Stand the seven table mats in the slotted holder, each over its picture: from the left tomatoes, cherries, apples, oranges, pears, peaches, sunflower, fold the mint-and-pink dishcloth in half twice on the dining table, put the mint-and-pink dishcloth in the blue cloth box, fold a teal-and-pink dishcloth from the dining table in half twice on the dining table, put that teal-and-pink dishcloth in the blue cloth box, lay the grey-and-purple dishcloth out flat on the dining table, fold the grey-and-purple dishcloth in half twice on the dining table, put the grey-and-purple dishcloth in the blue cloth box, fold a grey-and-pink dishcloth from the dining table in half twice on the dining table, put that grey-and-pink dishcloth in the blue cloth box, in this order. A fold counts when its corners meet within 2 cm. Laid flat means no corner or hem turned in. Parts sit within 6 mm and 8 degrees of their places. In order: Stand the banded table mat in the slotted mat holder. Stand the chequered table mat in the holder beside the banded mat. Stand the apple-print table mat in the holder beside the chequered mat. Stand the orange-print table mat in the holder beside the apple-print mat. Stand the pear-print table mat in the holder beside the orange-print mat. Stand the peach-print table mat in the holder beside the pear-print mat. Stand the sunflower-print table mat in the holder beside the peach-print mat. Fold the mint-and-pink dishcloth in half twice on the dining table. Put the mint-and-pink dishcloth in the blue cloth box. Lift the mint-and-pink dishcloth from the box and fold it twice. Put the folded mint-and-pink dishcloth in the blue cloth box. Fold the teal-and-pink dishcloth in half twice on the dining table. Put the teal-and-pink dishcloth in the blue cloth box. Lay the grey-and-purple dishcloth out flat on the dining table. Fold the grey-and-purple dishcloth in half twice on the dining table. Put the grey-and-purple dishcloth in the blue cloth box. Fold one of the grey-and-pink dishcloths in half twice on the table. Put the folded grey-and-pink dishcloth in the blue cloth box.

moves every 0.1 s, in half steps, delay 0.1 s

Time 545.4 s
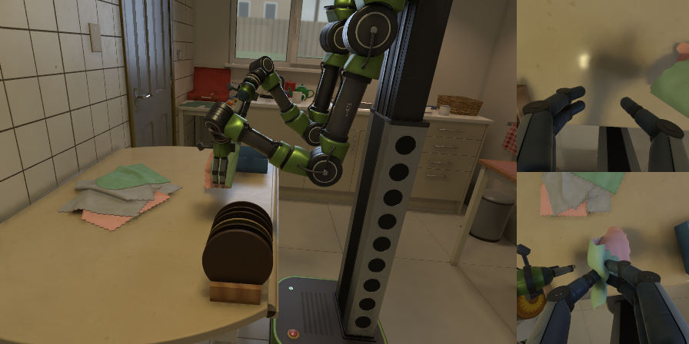C521 R482568549468594489524520595000t500492646i512510647m488509647e564580580 L475607502500600499510501600049t500534645i512467647m488467647e554580474

hold
hold
hold
hold
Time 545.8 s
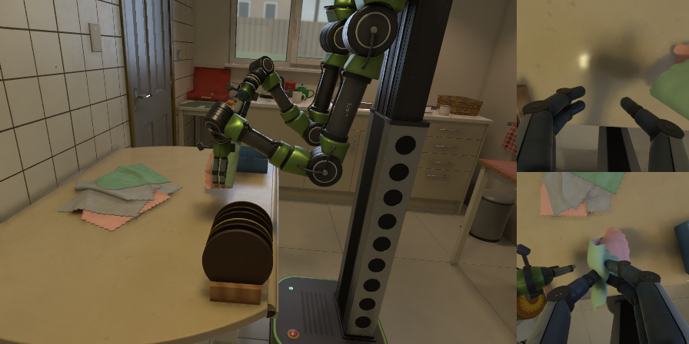C521 R482568549468594489524520595000t500492646i512510647m488509647e564580580 L475607502500600499510501600049t500534645i512467647m488467647e554580474

hold
hold
hold
hold
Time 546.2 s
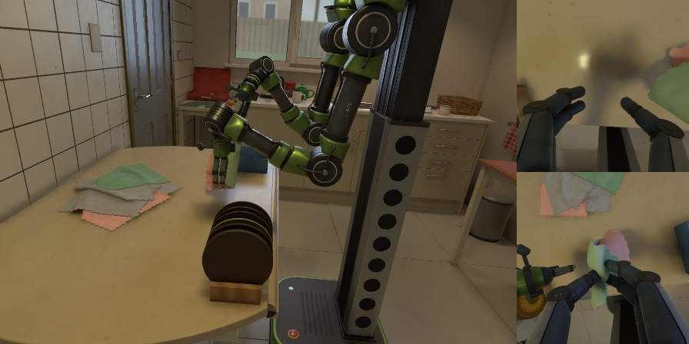C521 R482568549468594489524520595000t500492646i512510647m488509647e564580580 L475607502500600499510501600049t500534645i512467647m488467647e554580474

hold
hold
hold
hold
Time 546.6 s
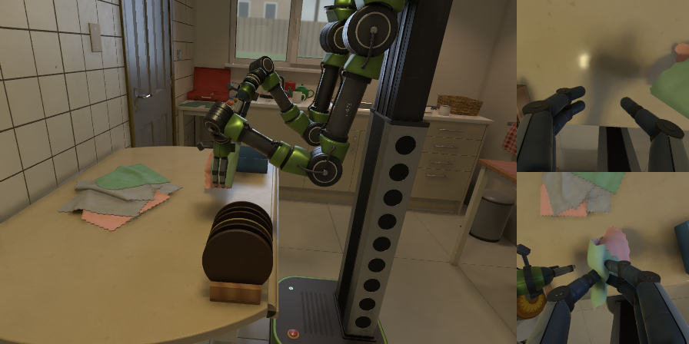C521 R482568549468594489524520595000t500492646i512510647m488509647e564580580 L475607502500600499510501600049t500534645i512467647m488467647e554580474

hold
hold
hold
hold
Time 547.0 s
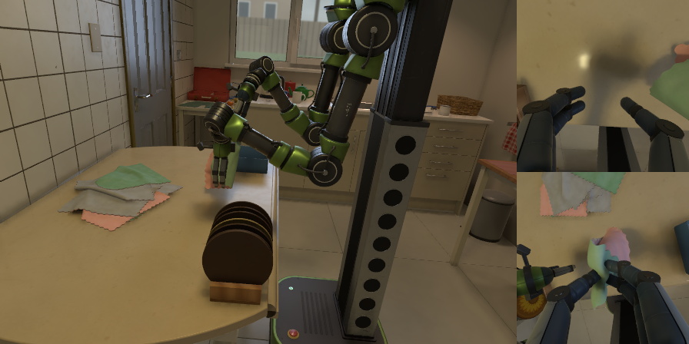C521 R482568549468594489524520595000t500492646i512510647m488509647e564580580 L475607502500600499510501600049t500534645i512467647m488467647e554580474

hold
hold
hold
hold
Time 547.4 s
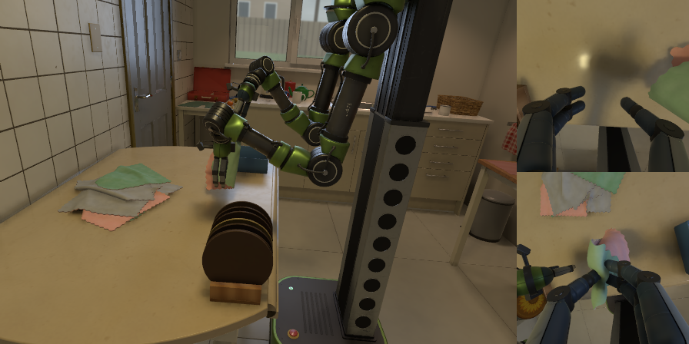C521 R482568549468594489524520595000t500492646i512510647m488509647e564580580 L475607502500600499510501600049t500534645i512467647m488467647e554580474

R502504502
R499510508502498500500
R494520515502498498500
R491530525504498497500
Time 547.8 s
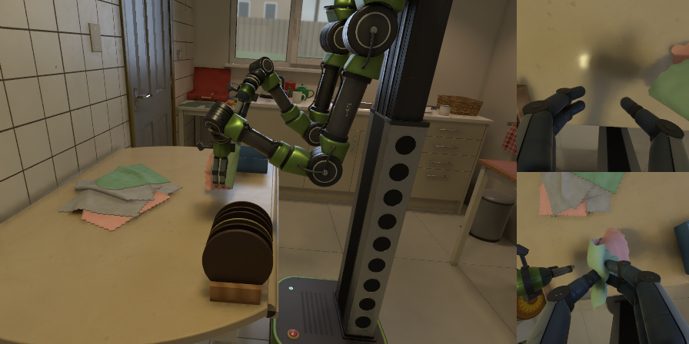C521 R481570550468594489524519595000t500492646i512510647m488509647e565580580 L475607502500600499510501600049t500534645i512467647m488467647e554580474

R486540535505496495500
R483546540507496495500
R481548542507494493500
R479548544507494493500
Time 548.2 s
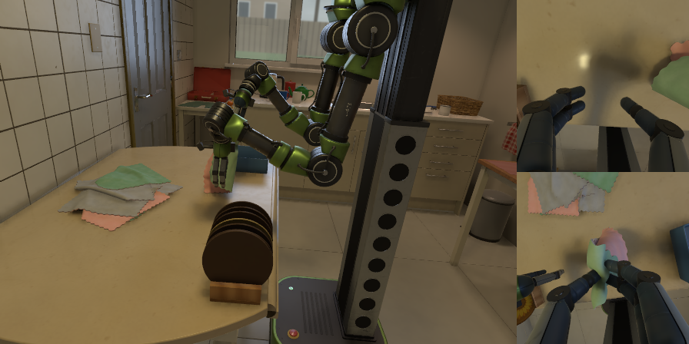C521 R479577556472596492522515596000t500492646i512510647m488509647e565580581 L475607502500600499510501600049t500534645i512467647m488467647e554580474

R477546543507494493500
R474546545507494493500
R474544545507494491500
R474544545507494491500
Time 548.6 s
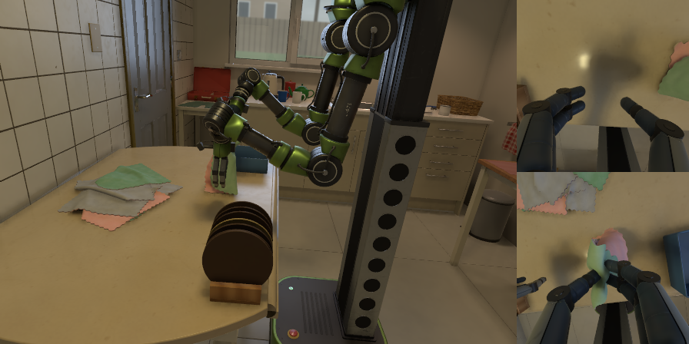C521 R474585564477597494519510598000t500492646i512510647m488509647e563580582 L475607502500600499510501600049t500534645i512467647m488467647e554580474

R472544545507494491500
R475544543507494493500
R472544545507494493500
R472544545507494493500
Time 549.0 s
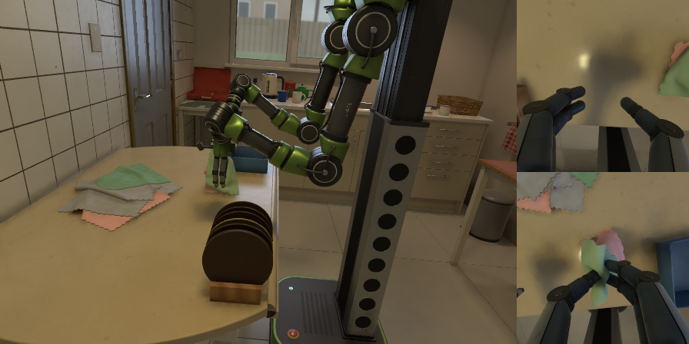C521 R469593572482598497516506599000t500492646i512510647m488509647e558579583 L475607502500600499510501600049t500534645i512467647m488467647e554580474

R470544545505496491500
R470542545505496493500
R468542545503496492500
R468540545503494492500
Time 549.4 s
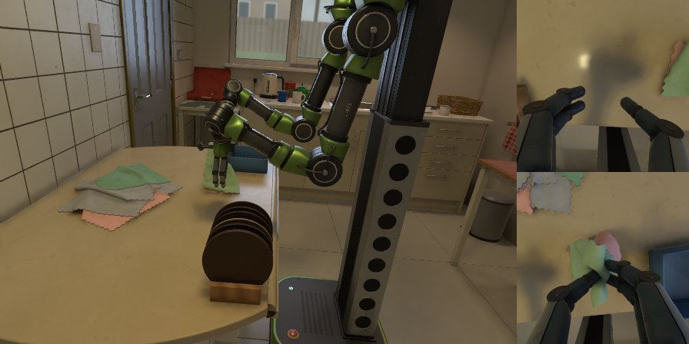C521 R464601579487599499513502599000t500492646i512510647m488509647e553578585 L475607502500600499510501600049t500534645i512467647m488467647e554580474

R467540542503496492500
R465540542501496492500
R465540542501496492500
R464540544501496492500
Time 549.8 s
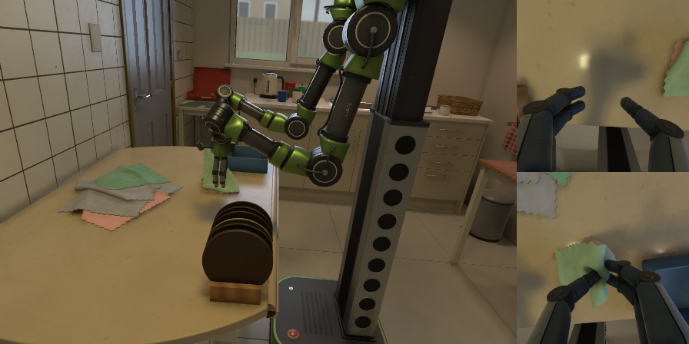C521 R458608587493600500511501599000t500493646i512510647m488509647e546576588 L475607502500600499510501600049t500534645i512467647m488467647e554580474

R464540544501496492500
R467540542501496492500
R469536539501496494500
R474530535500496496500
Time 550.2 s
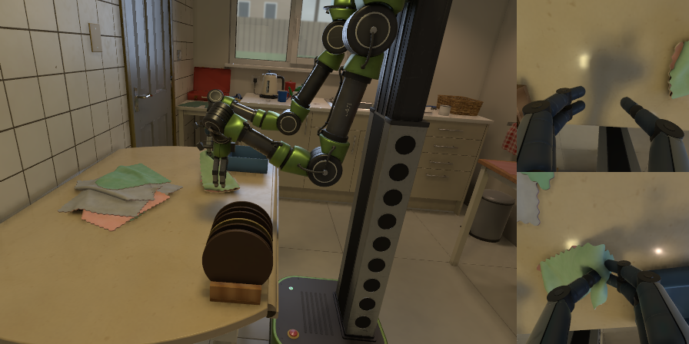C521 R452615594498600500508501600000t500493646i512510647m488509647e538572591 L475607502500600499510501600049t500534645i512467647m488467647e554580474

R479522526502498496500
R488514519
R493508507
hold
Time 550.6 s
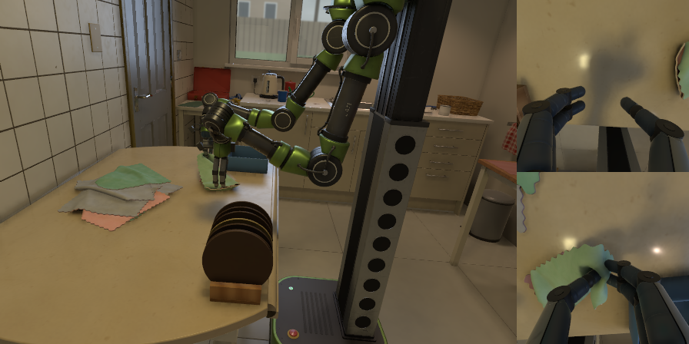C521 R449619598500600500507500600000t500493646i512510647m488509647e534570593 L475607502500600499510501600049t500534645i512467647m488467647e554580474

hold
hold
L499500510502502500500t500496500i500504500m500505500
L493502523504506500500t500495500i500505500m500506500
L486506547506510499500t500495500i500505500
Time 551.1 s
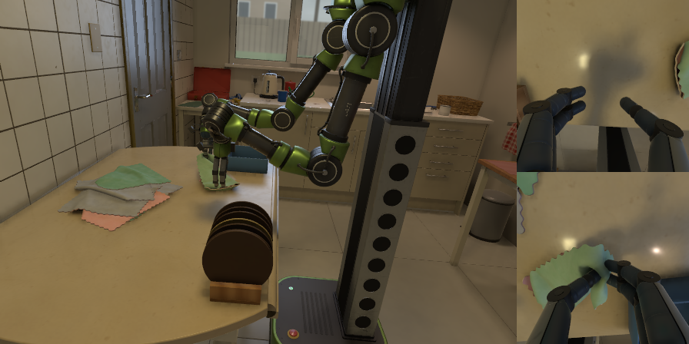C521 R449619598500600501507499600000t500493646i512510647m488509647e534570593 L475607504500600500511500599044t500531646i512470647m488471647e553580474

R502498500 L480508566508512499500t500495500i500505500m500506500
L474510581512514497500t500495500i500505500
L471510589512516497500t500497499i500502499m500503499
L471510591514518498500t500490497i500508498m500508498
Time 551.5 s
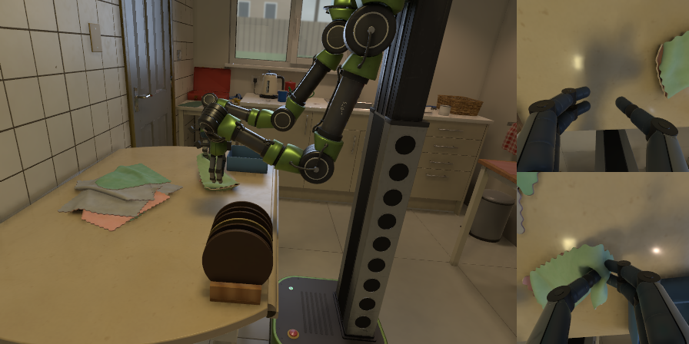C521 R449619598500600501507499600000t500493646i512510647m488509647e534570593 L470609517502600506519494598033t500526645i512475647m488476647e547578477

L473510591514518498500t500496499i500503499m500504499
L473512589514516498500t500491497i500508498m500508498
L471512589514516498500t500504502i500499501m500497501
L471514589514516498500t500504502
